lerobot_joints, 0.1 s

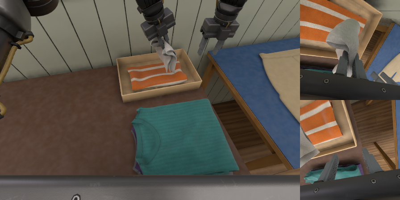R joints 119 22 -124 81 -69 32 -40, 603 -236 202, -1 7 -100, 13 -99 -7, 55. L joints 111 -2 -111 65 -54 27 10, 632 -62 213, 14 -35 -93, 34 -86 37, 11. Torso joints 680. Base. Head 0 56. Camera 121 0 563, 56 0 -83, 0 -100 0
{"right_j1.pos": 118.8, "right_j2.pos": 22.4, "right_j3.pos": -123.9, "right_j4.pos": 81.0, "right_j5.pos": -68.8, "right_j6.pos": 32.2, "right_j7.pos": -40.4, "right_grip.pos": 50, "left_j1.pos": 111.4, "left_j2.pos": -2.2, "left_j3.pos": -111.1, "left_j4.pos": 65.5, "left_j5.pos": -54.4, "left_j6.pos": 27.1, "left_j7.pos": 9.8, "left_grip.pos": 10, "t1.pos": 679.5, "forward.pos": 0.0, "left.pos": 0.0, "turn_left.pos": 0.0, "pan.pos": -0.1, "tilt.pos": 56.1}

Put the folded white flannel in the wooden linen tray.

{"right_j1.pos": 118.8, "right_j2.pos": 22.4, "right_j3.pos": -123.9, "right_j4.pos": 81.0, "right_j5.pos": -68.8, "right_j6.pos": 32.2, "right_j7.pos": -40.4, "right_grip.pos": 50, "left_j1.pos": 109.9, "left_j2.pos": -6.1, "left_j3.pos": -114.1, "left_j4.pos": 57.8, "left_j5.pos": -52.6, "left_j6.pos": 31.2, "left_j7.pos": 4.3, "left_grip.pos": 7, "t1.pos": 679.5, "forward.pos": -0.2, "left.pos": 0.0, "turn_left.pos": 0.0, "pan.pos": -0.1, "tilt.pos": 56.0}
